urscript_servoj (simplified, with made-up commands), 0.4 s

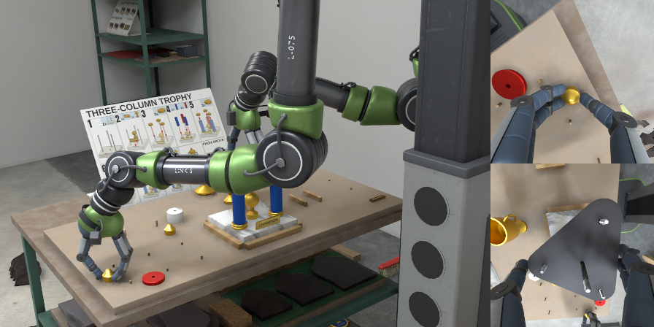R joints -45 7 101 -28 -79 -136, 449 75 182, 0 0 -100, -100 2 0, 126, tips 0 -75 145, 12 73 147, -12 73 147. L joints 31 -4 90 -20 -50 -148, 422 456 36, 0 0 -100, 58 81 0, 19, tips 0 18 145, 12 -17 147, -12 -17 147. Torso joints 781. Base. Camera -659 840 638, 78 -54 -32, -58 -82 -4
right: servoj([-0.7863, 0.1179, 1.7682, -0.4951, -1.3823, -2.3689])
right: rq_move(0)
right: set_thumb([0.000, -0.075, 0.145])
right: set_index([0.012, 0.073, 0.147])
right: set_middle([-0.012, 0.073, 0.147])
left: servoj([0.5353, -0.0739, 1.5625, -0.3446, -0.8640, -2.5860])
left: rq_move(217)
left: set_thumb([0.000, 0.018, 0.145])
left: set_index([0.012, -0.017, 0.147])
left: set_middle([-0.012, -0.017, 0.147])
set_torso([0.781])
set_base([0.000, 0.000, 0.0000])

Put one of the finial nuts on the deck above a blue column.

right: servoj([-0.6711, 0.1415, 1.8683, -0.4213, -1.4726, -2.5018])
right: set_thumb([0.000, -0.074, 0.145])
right: set_index([0.012, 0.072, 0.147])
right: set_middle([-0.012, 0.072, 0.147])
left: servoj([0.4431, -0.1369, 1.7456, -0.3727, -1.0071, -2.5357])
left: rq_move(247)
left: set_thumb([0.000, 0.006, 0.140])
left: set_index([0.012, -0.005, 0.143])
left: set_middle([-0.012, -0.009, 0.144])
set_base([0.000, 0.000, -0.0002])
